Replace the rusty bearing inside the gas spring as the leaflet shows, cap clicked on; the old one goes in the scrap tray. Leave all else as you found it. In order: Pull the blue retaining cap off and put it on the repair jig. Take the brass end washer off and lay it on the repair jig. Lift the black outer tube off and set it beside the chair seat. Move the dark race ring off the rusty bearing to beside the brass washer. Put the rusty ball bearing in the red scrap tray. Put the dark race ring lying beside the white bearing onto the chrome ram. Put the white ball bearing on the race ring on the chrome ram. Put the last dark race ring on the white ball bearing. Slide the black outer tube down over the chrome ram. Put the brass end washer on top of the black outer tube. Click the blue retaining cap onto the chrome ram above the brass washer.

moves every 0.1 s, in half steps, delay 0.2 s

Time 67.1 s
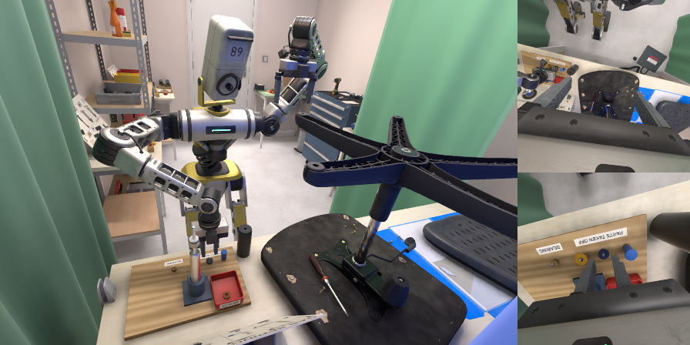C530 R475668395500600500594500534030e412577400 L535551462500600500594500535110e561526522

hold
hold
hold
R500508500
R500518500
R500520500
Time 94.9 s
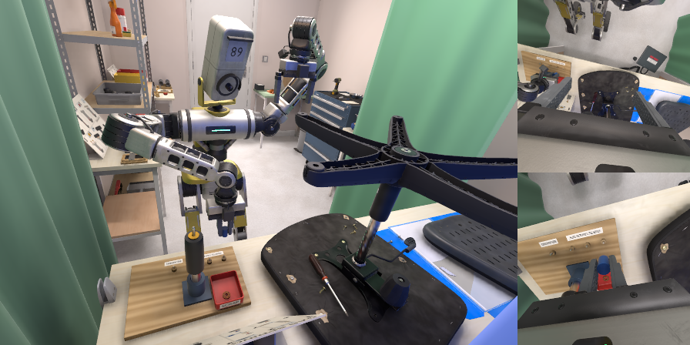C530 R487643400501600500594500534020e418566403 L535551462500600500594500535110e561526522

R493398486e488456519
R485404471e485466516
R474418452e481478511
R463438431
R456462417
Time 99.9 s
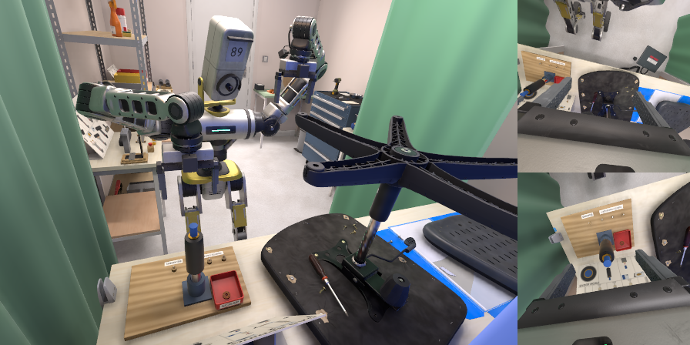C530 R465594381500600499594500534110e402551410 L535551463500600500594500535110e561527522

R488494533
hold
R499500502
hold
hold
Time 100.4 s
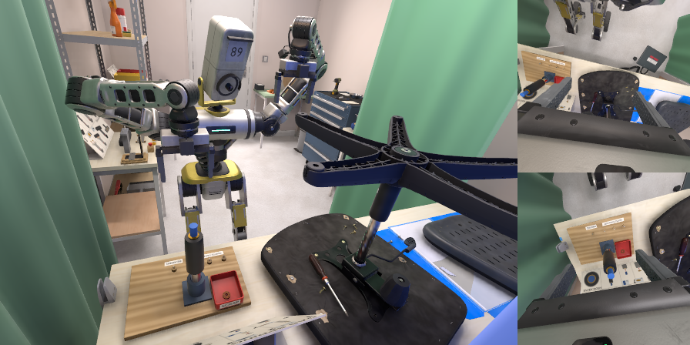C530 R462592392500600500594500534110e393548414 L535551462500600500594500535110e561527522

hold
hold
hold
hold
hold
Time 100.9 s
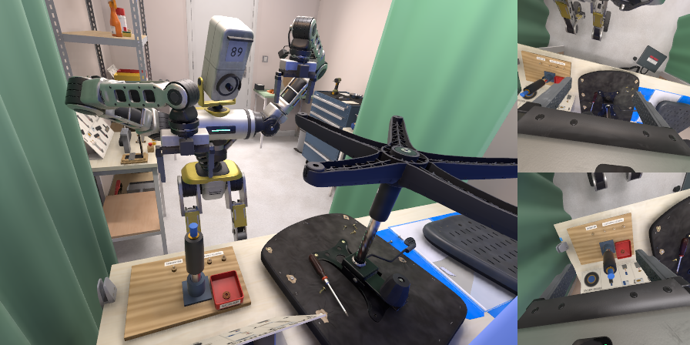C530 R462592392500600500594500534110e393549414 L535551462500600500594500535110e561527522

hold
hold
hold
hold
hold
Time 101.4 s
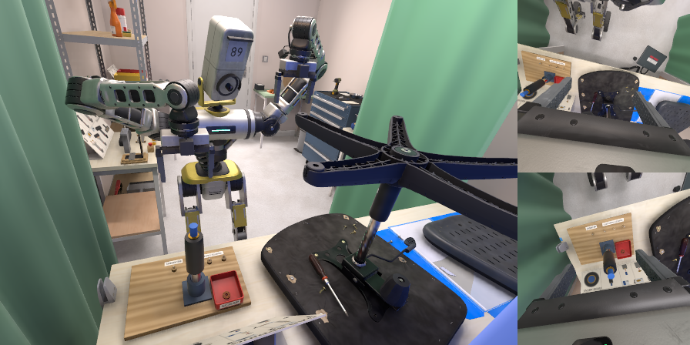C530 R462592392500600500594500534110e393549414 L535551462500600500594500535110e561527522

done
